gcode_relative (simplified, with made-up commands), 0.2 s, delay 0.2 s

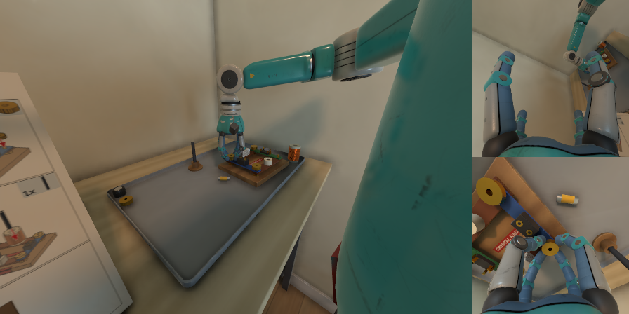R 432 -421 54, 1 0 -100, 100 0 1, 24, tips 0 -19 124, 19 0 124, 0 19 123, -19 0 123. L 339 -20 424, 28 -96 -7, -92 -25 -29, 126, tips 0 73 123, 73 0 123, 0 -73 123, -73 0 123. Base. Head -51 24. Camera 134 -72 251, 57 -71 -41, -78 -62 0

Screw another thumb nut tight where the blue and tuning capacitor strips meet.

T1 G91 G1 X-0.1 Y-0.3 Z-0.2 A0.0 B0.1 C-9.7 S5.3
T1 M100 (ring) -1.0 0.0 0.3
